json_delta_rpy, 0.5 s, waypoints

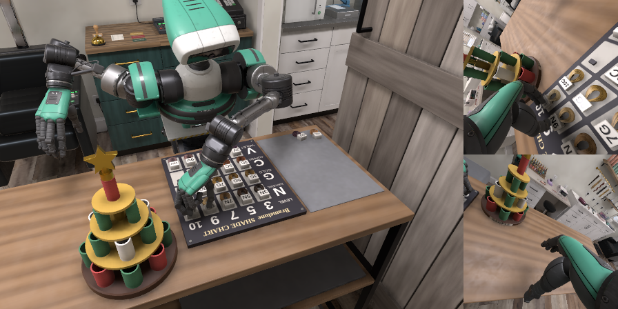R 364 -436 1025, 1 -1 -100, 92 -38 1, 96, tips 15 -12 123, 21 106 124, 4 106 125, -13 107 122, -28 104 102. L 611 -151 907, 18 10 -98, 4 99 11, 35, tips 15 -21 124, 22 -68 123, 7 -73 125, -10 -41 66, -22 -39 59. Base. Camera 1183 -271 1503, -75 28 -60, 35 94 0

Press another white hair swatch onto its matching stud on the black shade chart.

{"right": {"position": {"x": 3.1, "y": 0.0, "z": -1.1}, "rotation": {"roll": 0.0, "pitch": 0.2, "yaw": 0.0}}, "left": {"position": {"x": 1.8, "y": 4.2, "z": -19.3}, "rotation": {"roll": 1.6, "pitch": 0.4, "yaw": -0.2}, "grip": 0.42, "thumb": {"thumb_x": 0.1, "thumb_y": 0.1, "thumb_z": 0.0}, "index": {"index_x": 3.7, "index_y": -10.4, "index_z": 3.4}, "middle": {"middle_x": 0.0, "middle_y": -0.1, "middle_z": 0.0}, "ring": {"ring_x": 0.0, "ring_y": 0.8, "ring_z": 0.0}, "little": {"little_x": 0.1, "little_y": -0.1, "little_z": 0.5}}, "base": {"forward": 0.0, "left": -0.1, "turn_left": 0.0}}
